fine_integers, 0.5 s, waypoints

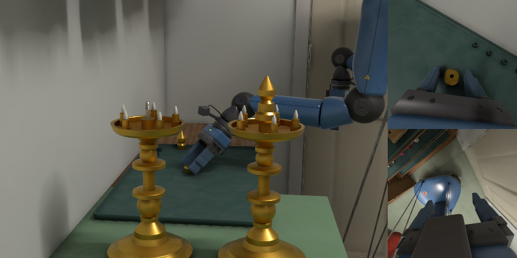R 272 -215 843, 0 0 -100, 0 -100 0, 94. L 526 361 807, 48 52 -71, 74 -67 0, 58. Base. Camera -180 1589 1230, 48 -85 -22, -87 -49 0
27184,-21537,84271,-31416,1,6,9400,52558,36078,80740,-24186,-10756,-10079,5759,0,0,0

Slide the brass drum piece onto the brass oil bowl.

27200,-21533,84286,-31416,0,4,9400,52569,36093,80643,-24193,-10760,-10073,2559,-3,-7,0
